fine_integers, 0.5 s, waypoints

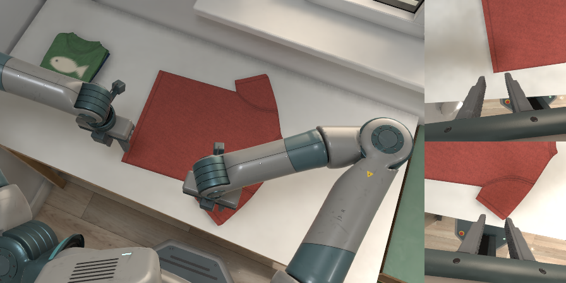R 335 -48 117, 0 0 -100, 1 -100 0, 40. L 407 253 116, 0 0 -100, 1 -100 0, 40. Base. Camera 125 -116 1163, 34 11 -94, 33 -95 0
33530,-4766,11716,31390,117,-22,4015,40679,25322,11565,-31382,-220,-8,4016,0,0,0

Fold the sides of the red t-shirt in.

33075,-5209,3240,31422,112,-11,4001,39645,22813,3364,-31465,-217,-22,4002,-10,16,5
